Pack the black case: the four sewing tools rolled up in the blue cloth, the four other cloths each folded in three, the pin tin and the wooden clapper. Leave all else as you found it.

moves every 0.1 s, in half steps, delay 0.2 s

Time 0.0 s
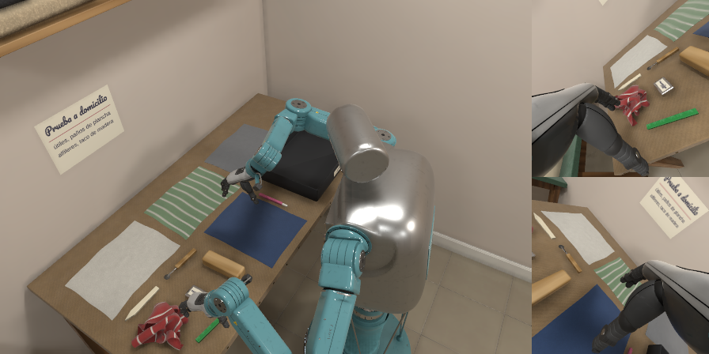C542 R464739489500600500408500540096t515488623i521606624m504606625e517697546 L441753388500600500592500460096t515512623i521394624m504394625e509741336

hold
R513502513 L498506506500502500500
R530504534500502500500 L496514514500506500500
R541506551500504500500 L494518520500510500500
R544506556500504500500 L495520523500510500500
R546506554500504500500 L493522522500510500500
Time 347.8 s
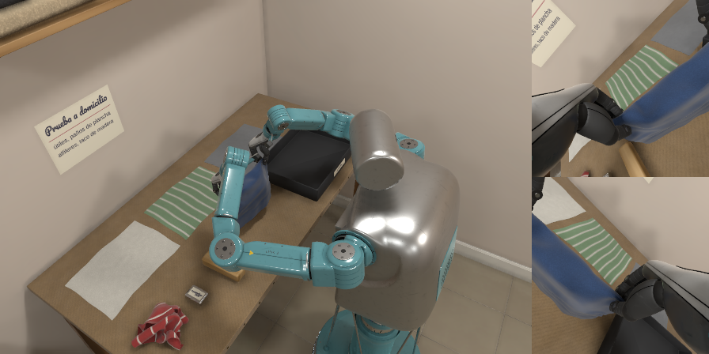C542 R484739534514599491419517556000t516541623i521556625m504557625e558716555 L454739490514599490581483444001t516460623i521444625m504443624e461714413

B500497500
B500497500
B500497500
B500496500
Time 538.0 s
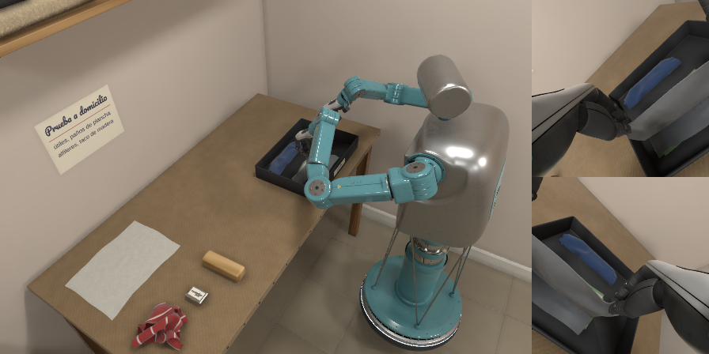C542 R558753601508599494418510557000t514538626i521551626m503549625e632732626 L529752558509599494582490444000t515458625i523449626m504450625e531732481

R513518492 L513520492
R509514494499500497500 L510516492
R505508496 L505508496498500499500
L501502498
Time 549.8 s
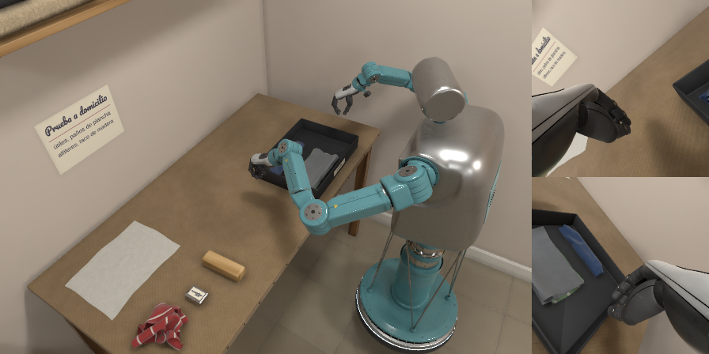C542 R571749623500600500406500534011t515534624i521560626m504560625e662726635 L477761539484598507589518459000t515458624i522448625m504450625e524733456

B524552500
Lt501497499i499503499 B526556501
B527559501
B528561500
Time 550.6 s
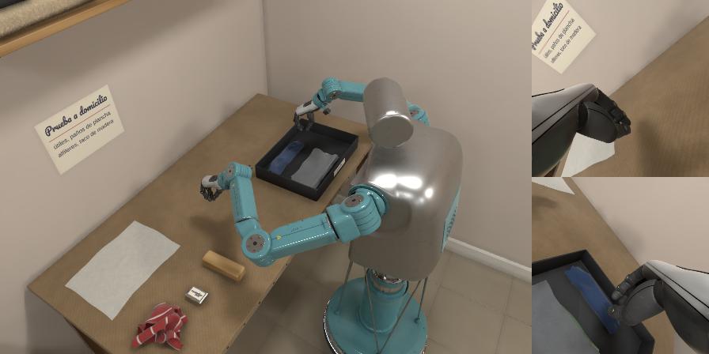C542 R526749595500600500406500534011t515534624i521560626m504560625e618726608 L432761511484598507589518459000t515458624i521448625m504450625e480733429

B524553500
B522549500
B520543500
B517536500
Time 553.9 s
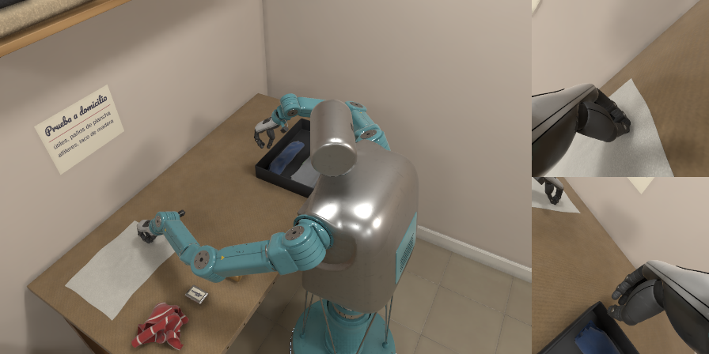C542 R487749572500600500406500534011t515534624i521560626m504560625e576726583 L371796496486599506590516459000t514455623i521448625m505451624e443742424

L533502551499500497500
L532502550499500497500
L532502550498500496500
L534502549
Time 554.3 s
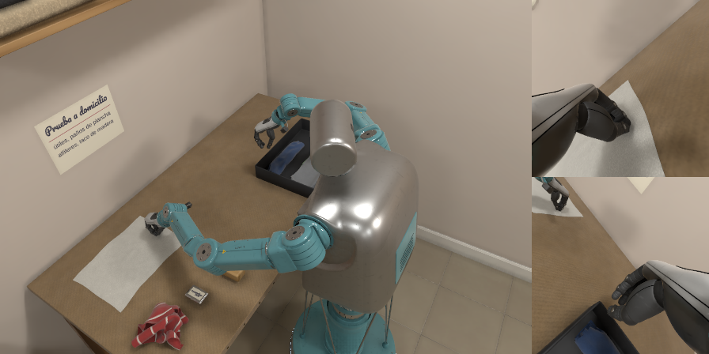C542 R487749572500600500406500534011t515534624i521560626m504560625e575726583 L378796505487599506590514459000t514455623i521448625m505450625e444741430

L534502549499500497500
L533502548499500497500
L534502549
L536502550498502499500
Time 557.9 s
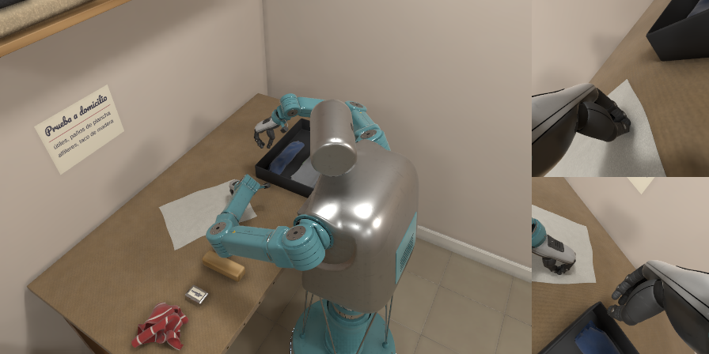C542 R487749572500600500406500534011t515534624i521560626m504560625e576726583 L457796542494599509552511415000t514455623i521448626m505450624e452741447

L545504461500524500500e481498468
L542504458498524499500
L540502457498522499500
L542504456498522499500
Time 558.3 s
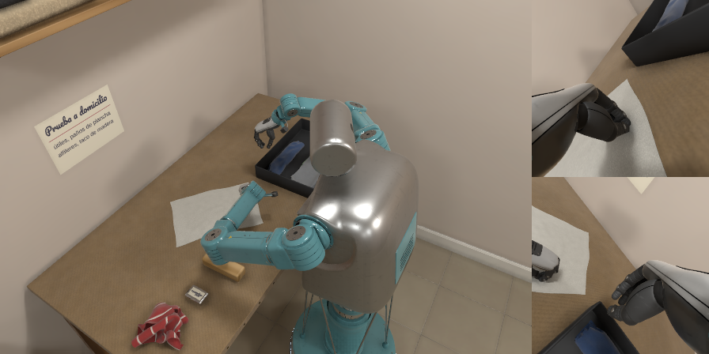C542 R487749572500600500406500534011t515534624i521560626m504560625e575726583 L467796534496599510537511408000t514455623i521448626m505450624e449741441

L542504456498524499500
L540504454498524499500
L537504452500522500500
L535502451500522500500e488492468
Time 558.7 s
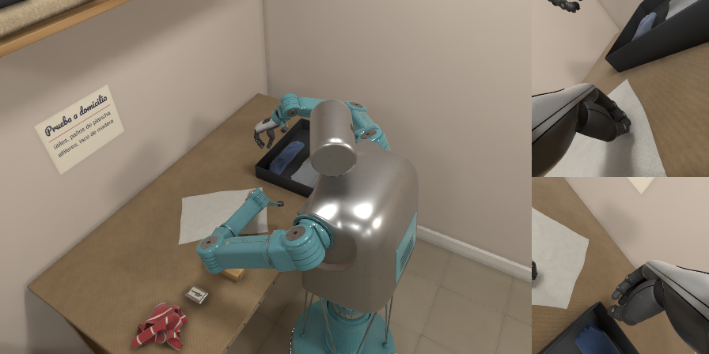C542 R487749572500600500406500534011t515534624i521560626m504560625e576726583 L475796525498599510521511403000t514455623i521448626m505450624e446742434

L535502451498522499500
L535502451498520499500
L532502456498518499500
L519502472500512500500
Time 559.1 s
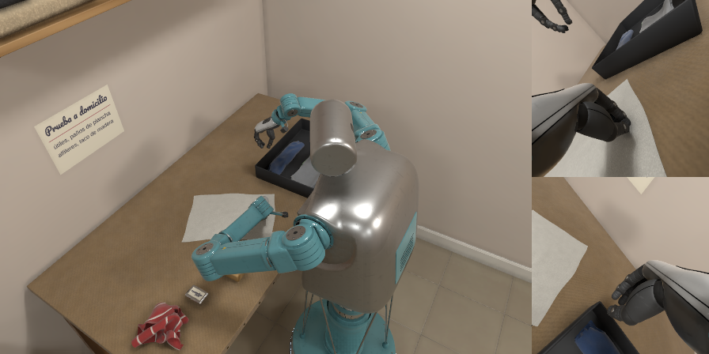C542 R487749572500600500406500534011t515534624i521560626m504560625e576726583 L483796515499599511506511401000t514455623i521448626m505450624e443741427

hold
hold
hold
hold
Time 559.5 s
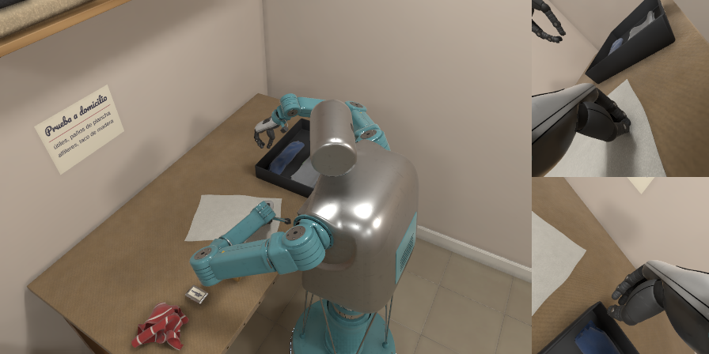C542 R487749572500600500406500534011t515534624i521560626m504560625e576726583 L486796510500599511499511401000t514455623i521448626m505450624e442741422

L496502502 B499500500
L495502504 B498500500
L492502504 B497500500
L491502506 B495501500
L490502508 B494501500
L487502508499500502500 B493500500
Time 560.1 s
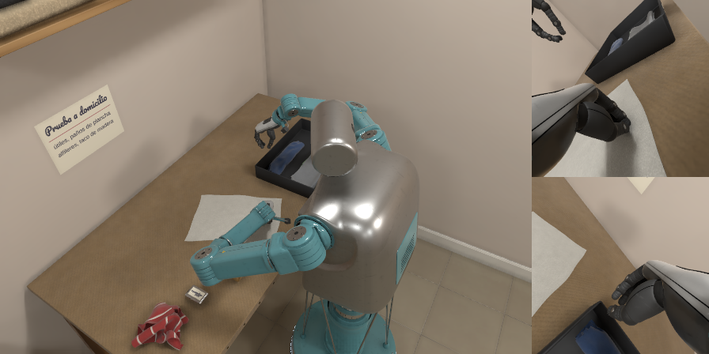C542 R487749571500600500406500534011t515534624i521560626m504560625e576726582 L486796510500599511499511401000t514455623i521448625m505450624e443741422

L483502511 B493500500
L482502512 B492501500
L481502514 B490501500
L478502514 B489501500
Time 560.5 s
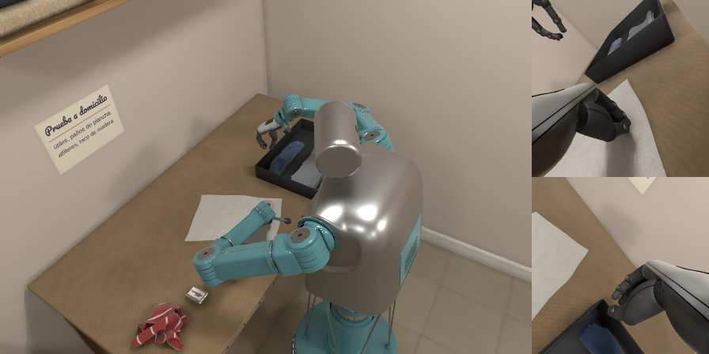C542 R490749570500600500406500534011t515534624i521560626m504560625e578726581 L487796510500599510499510401000t514455623i521449625m505450624e445740421

L478502514 B489501500
L477504516e496486509 B488501500
L475504517 B487501500
L473502518 B486501499
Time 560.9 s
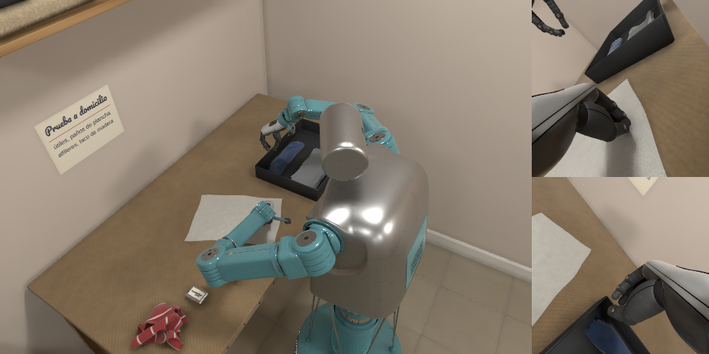C542 R493749567500600500406500534011t515534624i521560626m504560625e582726578 L487796510500599511499511401000t514455623i521449625m505450624e448738419

L472504520 B486501499
L472504520 B485501500
L472502520 B484501500
L470502521 B484501500
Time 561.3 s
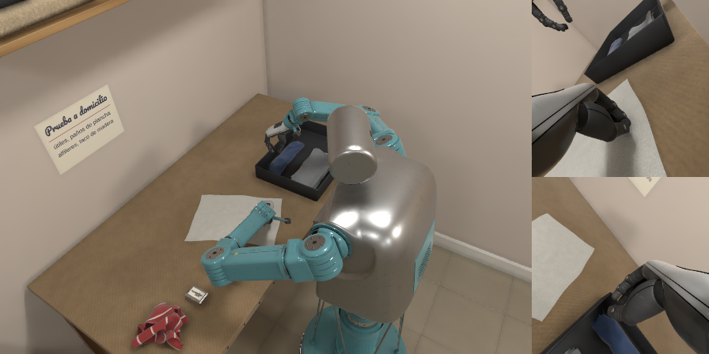C542 R498749563500600500406500534011t515534624i521560626m504560625e587726574 L487796510500599511498511401000t514455623i521449625m505450624e452736418

L471504522 B484501500
L470504523 B484502500
L468502522 B483502500
L468502522 B483501500
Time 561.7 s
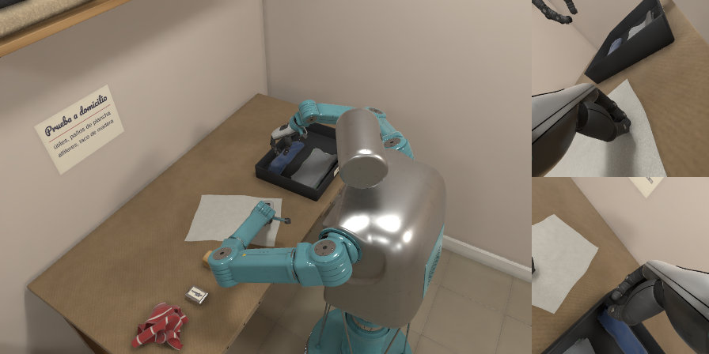C542 R503749559500600500406500534011t515534624i521560626m504560625e592726570 L487796510500599511498511401000t514455623i521449625m505450624e457734416

L468504522 B483501500
L468504522 B483501499
L468502522 B483501499
L468504522 B484502500
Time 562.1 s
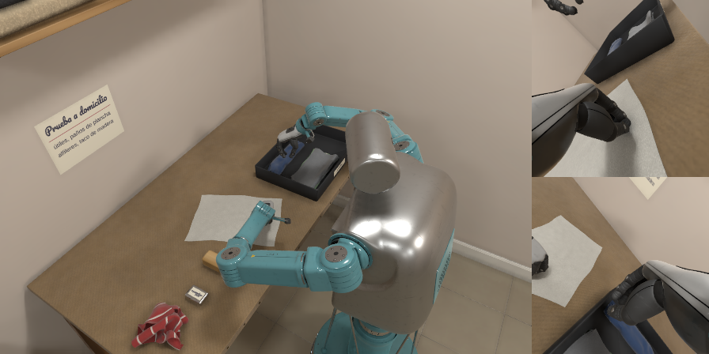C542 R509749554500600500406500534011t515534624i521560626m504560625e598726565 L487796510500599510498510401000t514455623i521449625m505450624e463732415

L470504523e503486521 B484502500
L470502521 B484501500
L470502521 B484501500
L471504522 B485501500
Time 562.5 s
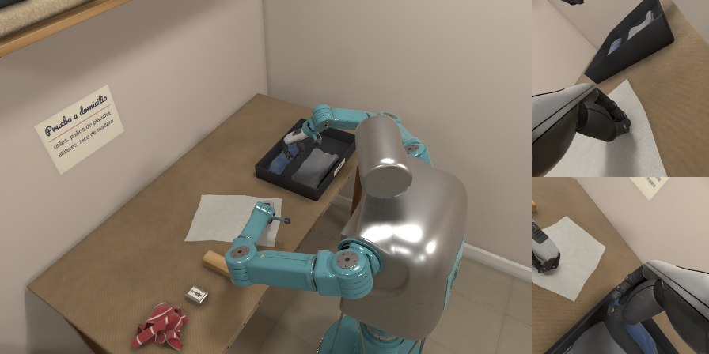C542 R515749549500600500406500534011t515534624i521560626m504560625e604726560 L487796510500599511498511401000t514455623i521449625m505450624e469729414

L472502520 B485501500
L473502518 B486501500
L473502518 B486501500
L475502517 B487501500
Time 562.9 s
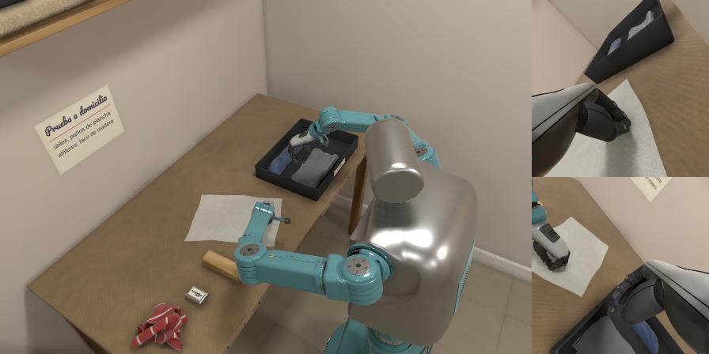C542 R520749545500600500406500534011t515534624i521560626m504560625e609726556 L487796510500599510498510401000t514455623i521449625m505450624e476728413

L476502515 B488501500
L478504514 B489501499
L481502514 B490501500
L482502512 B491501500
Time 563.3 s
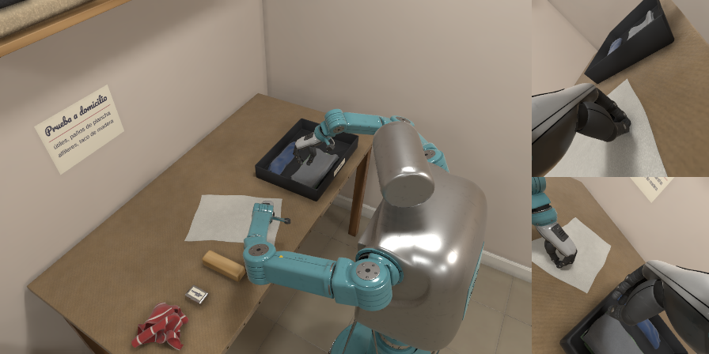C542 R525749541500600500406500534011t515534624i521560626m504560625e614726552 L486796510500599510498510401000t514455623i521449625m505450624e482728413

L482502512 B492501500
L486502510 B493500500
L487502508 B494500500
L488502507 B495500500
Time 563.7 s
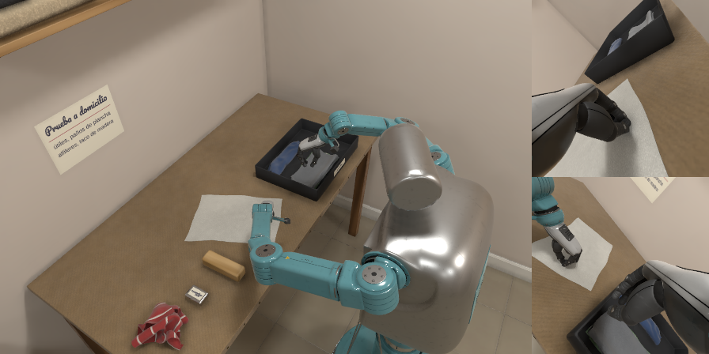C542 R528749539500600500406500534011t515534624i521560626m504560625e617726550 L486796510500599510498510401000t514455623i521449625m505450624e487729413

L491502506 B496501500
L494502506500498500500 B497501500
B498500500
L496502502
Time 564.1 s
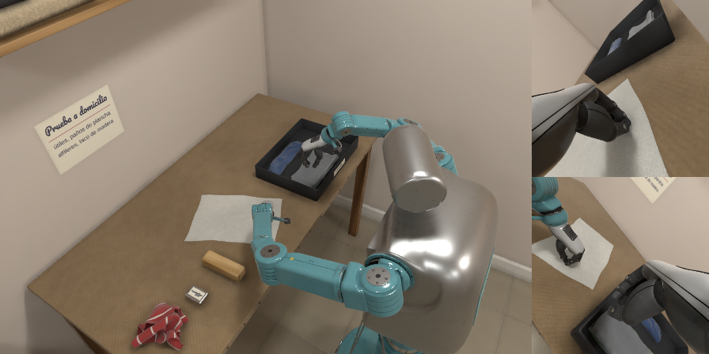C542 R530749538500600500406500534011t515534624i521560626m504560625e619726548 L486796510500599510498510401000t514455623i521449625m505450624e490729413

L497502501
hold
hold
hold
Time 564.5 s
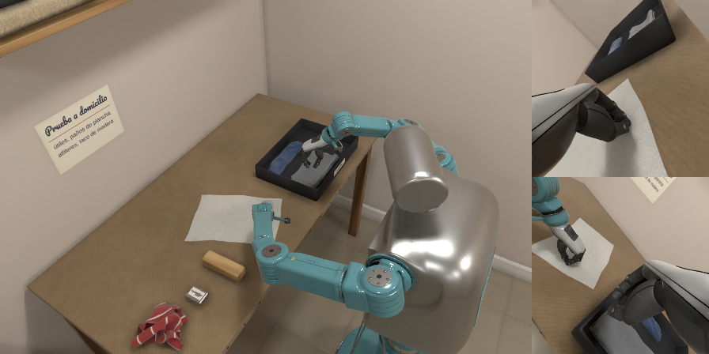C542 R530749537500600500406500534011t515534624i521560626m504560625e619726548 L486796510500599510499510401000t514455623i521449625m505450624e490729413

L507502486500506500500
L517504471500512500500
L521504461500516500500
L521504461500516500500
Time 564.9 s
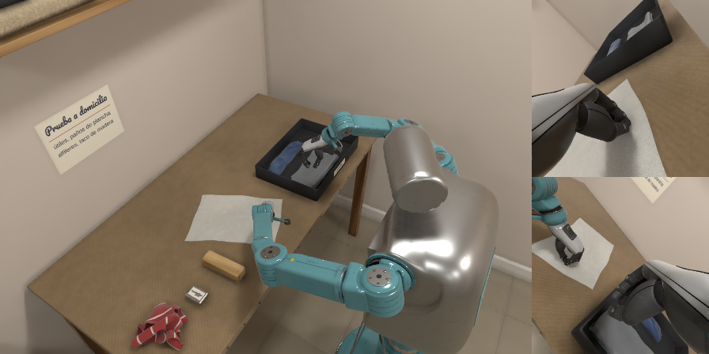C542 R530749537500600500406500534011t515534624i521560626m504560625e619726548 L487796509501599511496511401000t514455623i521449625m505450625e490729412

L521504461500516500500
L521504461498514499500
L522504459497514501500
L522504459497514501500
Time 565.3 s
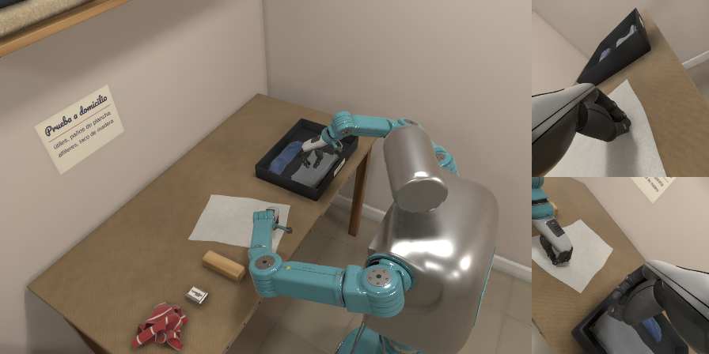C542 R530749537500600500406500534011t515534624i521560626m504560625e619726548 L491796501501599511485511402000t514455623i521449625m505450625e486730404

L521504461498514499500e488494471
L521504461498512499500
L521504461500512500500
L522504459500512500500
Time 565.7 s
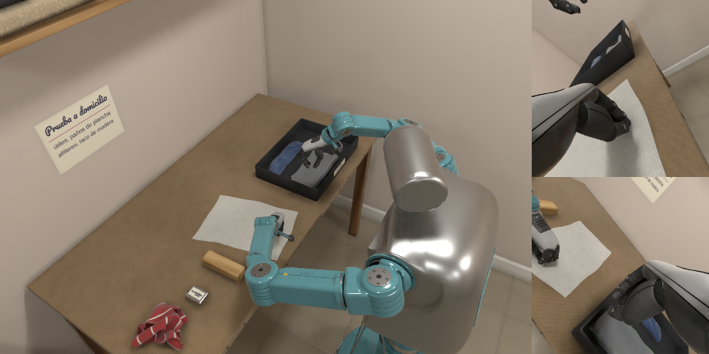C542 R530749537500600500406500534011t515534624i521560626m504560625e619726548 L496796493502599510476511403000t514455623i521449625m505450625e483729398

L522504459498512499500
L521504461498512499500
L521504461498512499500
L522504459498510499500
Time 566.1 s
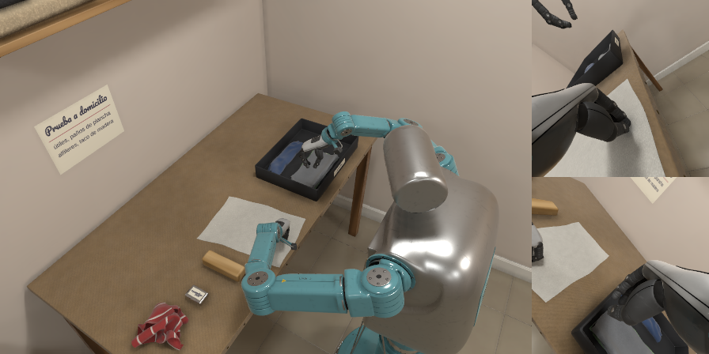C542 R530749537500600500406500534011t515534624i521560626m504560625e619726548 L500796485503599510468511406000t514455623i521449625m505450625e481729391

L522504459498510499500
L522504464500510500500
L514504476
hold
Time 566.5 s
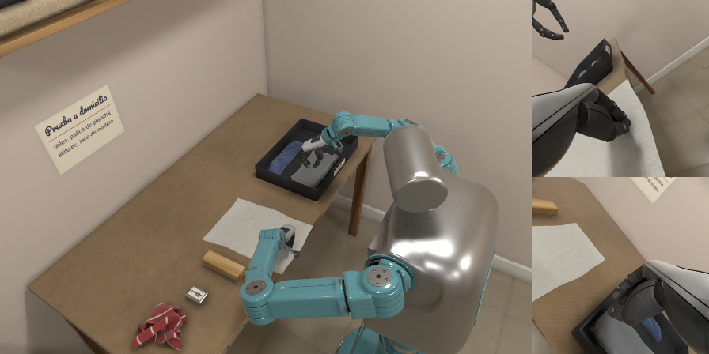C542 R530749537500600500406500534011t515534624i521560626m504560625e619726548 L504796477504599510461511408000t514455623i521449625m505450625e480729385

hold
hold
hold
hold
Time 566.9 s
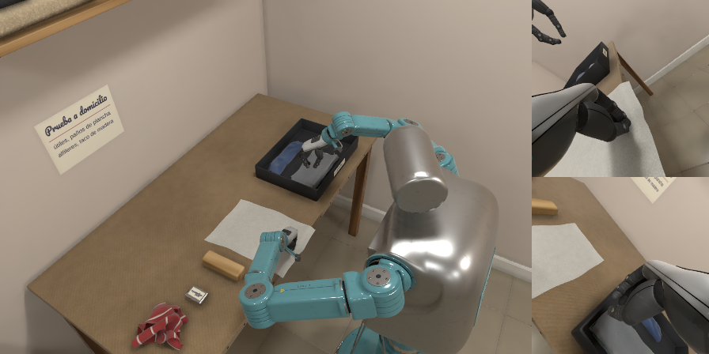C542 R530749537500600500406500534011t515534624i521560626m504560625e619726548 L505796475504599510460511409000t514455623i521449625m505450625e480729382

L501504498
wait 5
R500506493501502503500t500498500i500502500m500503500 L501492498497494501500
R499512487502502504500t500497500 L501480498497488501500t502490496i499508496m500502498e495478497
R499516483501502506500t500496500i500504500m500504500 L500470500500484500500t502504500i500497499m499494500e493476493
R501516481503504507500i500502500m500502500 L500470500502482501500t501506501i500497500m499495501
R499518480503504507500t500496500i500504500m500503500 L498474499502480501500t501512501i500492500m499491501
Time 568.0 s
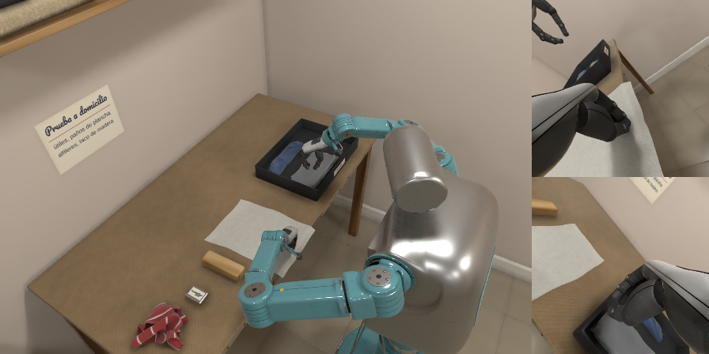C542 R530750536498600501406498535015t515532624i521562626m504562625e619727548 L506794475504599509464510407000t514455623i521449625m505450625e479727382

R497518479503504507500i500502500 L498478496503478499500t501507502i500496501m500496501
R499522476503504507500t500496500i500504500m500504500 L498484492503474499500t500509501i500492500m500493500
R499522476504506508500t500498500i500502500 L495486489504472498500t500503500i500497500m500497500
R498524474503506509500t500496500i500504500m500504500 L493486486506472499500t500507500i500493500m500493500
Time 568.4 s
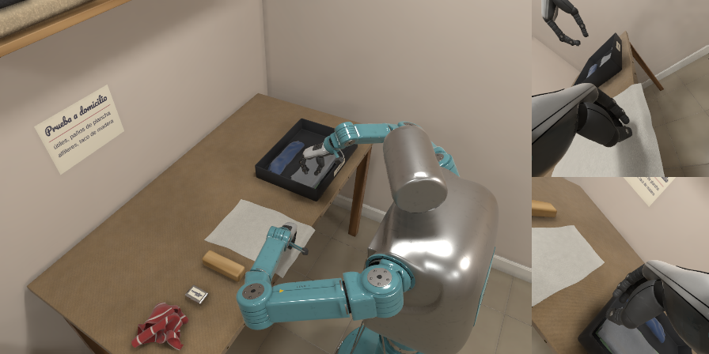C542 R529754532494600502407493537023t515528624i521565626m504565625e620729547 L505789475502599511478511403007t515464624i521442625m504442625e479725379

R497524472503506509500t500498500i500502500m500502500 L492486483507472500500t500502500i500499500m500498500
R498526470503506509500t500496500i500504500m500504500 L491486482509470501500t500506500i500494500m500494500
R498526470504506508500i500502500m500502500 L492488480510468499500t500502500i500498500m500498500
R498528470504504508500t500496500i500504500m500504500 L490488479512466501500t500507500i500493500m500493500
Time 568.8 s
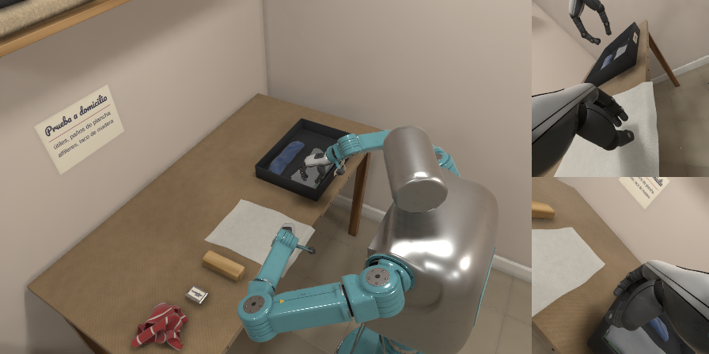C542 R529759526487599506410486541030t515524624i521569626m504570625e620733546 L504785472500599515498515401019t515470624i521436625m504436625e480730373

R498528470505504511500i500502500m500502500 L489490476512466503500t500502500i500498500m500499500
R499528468505506511500t500496500i500504500m500504500 L491490477511468505500t500507500i500494500m500494500
R499528468505506511500t500498500i500502500m500502500 L492492476511468505500t500502500i500499500m500499500
R499528468507506512500t500496500i500504500m500504500 L492494476514468504500t500507500i500494500m500493500e516524479
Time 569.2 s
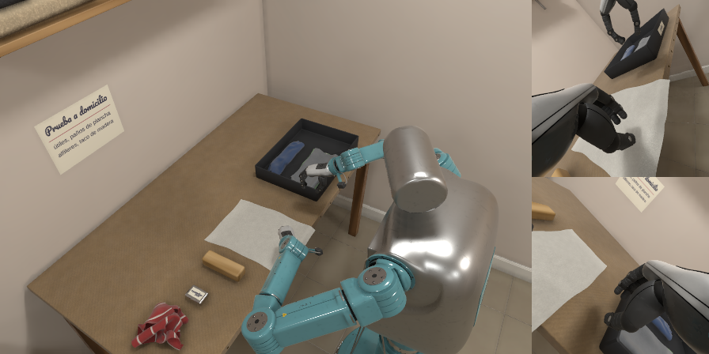C542 R528764520481598509412479544038t515521624i521573626m504573625e619739544 L502783468495597523522523405030t515475624i521431625m504430625e482736366

R500530467507506512500t500498500i500502500m500502500 L492494476513468506500t500502500i500498500m500498500
R500528467507506512500t500495500i500504500m500504500 L491494477512468508500t500507500i500493500m500494500
R500528467507506512500t501498500i500502500m500502500 L493496478512468508500t500502500i500498500m500499500
R502528468507506512500t501495500i500504500m500504500 L496500481513470509500t501506500i500494500m500494500
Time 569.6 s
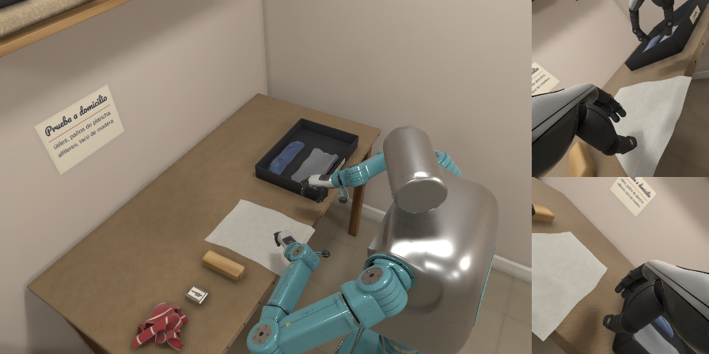C542 R528770514474595515417470546045t515517624i521577626m504577625e618746540 L499781463486595529542533415040t515481624i521426626m504425625e486741361

R500528467507504512500t500498500i500502500m500502500 L498502482512472511500t501502500i500499500m500498500
R502528465510504514500t500497500i500503500m500503500e494534472 L501504481512472511500t500505500i500495500m500495500
R504530462511506517500e495538468 L503508478511470512500t500502500i500498500m500498500
R504530457511506519500t500497500i500503500m500502500e499542461 L507514476512470515500t500504500i500496500m500496500
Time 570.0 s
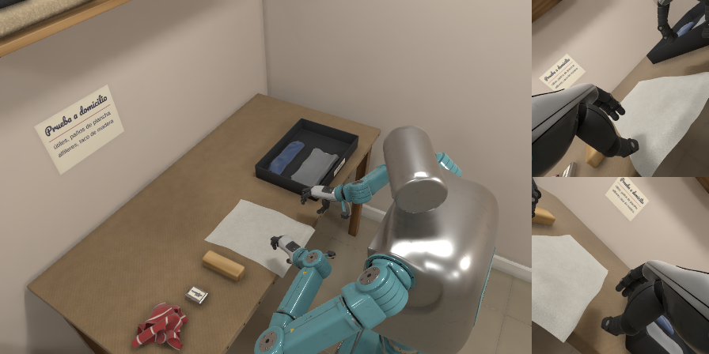C542 R528776507466592521422460548053t515513624i521580626m504581625e617755534 L498780459473590533557543430049t515485624i521421626m504421625e490749360

R507530457513506520500m500502500e502542458 L510518478513472516500t500502500i500498500m500498500
R507530464513504520500t500498500 L510522481512478515500t500503500i500497500m500497500
R508530474512502518500 L508524484509486516500
R507530483512502515500 L507526490509492516500i500499500
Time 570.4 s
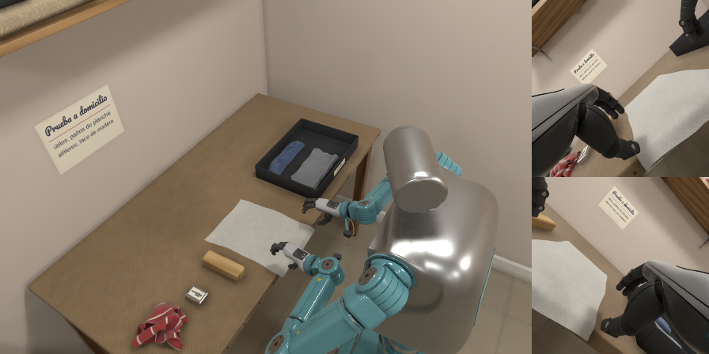C542 R528782498456584530430446547058t515510624i521583626m504583625e616763527 L498782454457584534565555448057t515489624i521417626m504417625e497758361

R507532490510500514500 L509528494508498513500
R509534494508500513500 L508530496508500513500
R508536496507500512500 L508534496508500513500e511510498
R505536496507500512500 L507536497508500510500
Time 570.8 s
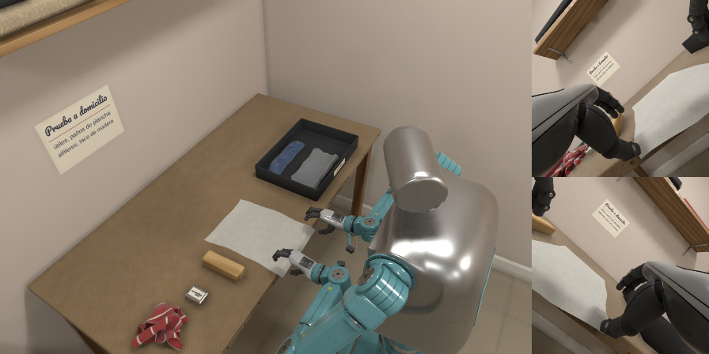C542 R529788494446576537438435543059t515510624i521584626m504584625e619768522 L499787451447576537563565457060t515491624i521416626m504415625e502763361

R504536498508500510500 L504536498506500509500
R504534498506500509500e500506493 L505536496506500509500
R504530498504500508500 L505532496506500509500
R503522499504500505500 L504526498504500508500
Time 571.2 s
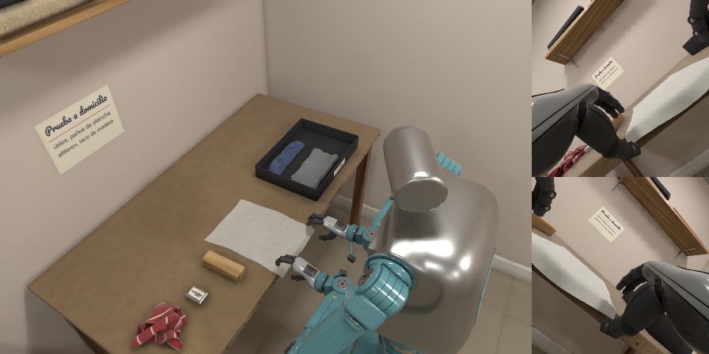C542 R530795494440569541443427539059t515510624i521584626m504584625e621770519 L501794451441569541557572461060t515491624i521416626m504415625e504765360

R503518499504500505500 L501518498
R501510498 L501510498502500501500
L500504500
hold
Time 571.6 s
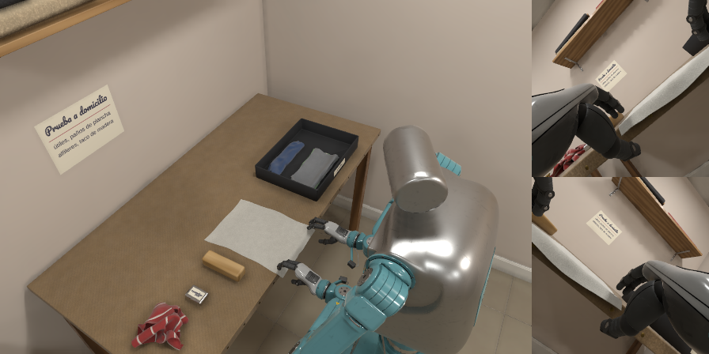C542 R531800494437564544447424537059t515510624i521584626m504584625e621771517 L501800450437565543553576463060t515491624i521416626m504415625e507767361

hold
R493500507 L492500504
R485500512 L483500511
R477500516 L476500515
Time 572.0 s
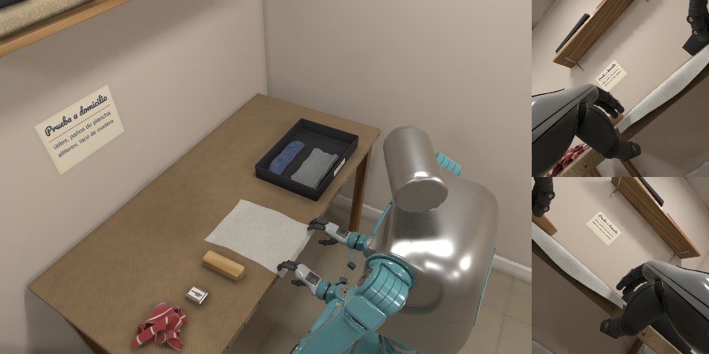C542 R531800493437564544447423536059t515510624i521584626m504584625e621771517 L501800450437564544553576464060t515491624i521416626m504415625e507768361

R473500518 L473500518
R473500518 L473500518e486492514
R475500517 L475500517
R480500513 L480500513
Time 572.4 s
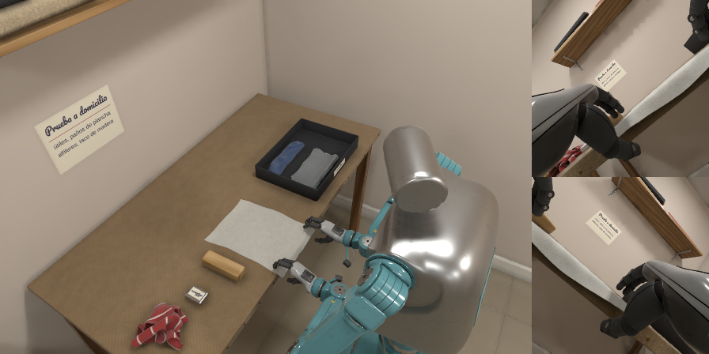C542 R527801497437564544447423536059t515510624i521584626m504584625e619770518 L497800453437564544553576464060t515491624i521416626m504415625e506767362

R487498508t500502500i500498500m500498500 L486500510t500498500i500502500m500503500
Rt500505500m500499500 Lt500496500m500501500
Rt500503500m500498500 L500498500t500498500m500502500
R501498498t500502500m500499500 L503496499t500499500
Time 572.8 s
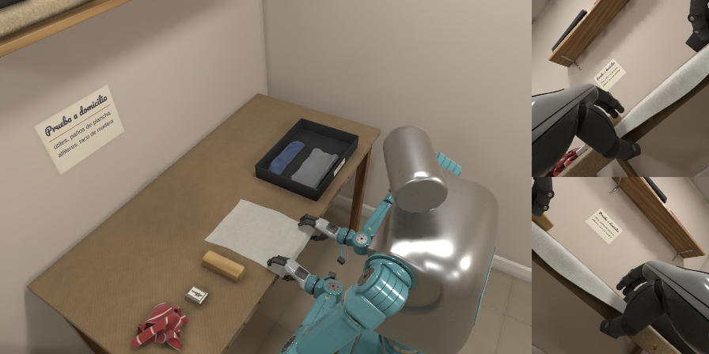C542 R522801499437564544447423536059t515510624i521583626m504584625e617770519 L492800456437564544553576464059t515490624i521416626m504416625e504766364

R504496498t500506500i500496500m500497500 L504494498t500495500i500504500m500503500
R504494498t500503500m500495500 L504494498t500492499i500506499m500503499
R504494498t500503500m500498500 L502496497t500499500i500501500m500502500
R504494498i500498500m500498500 L502496497t500497500i500504500m500505500
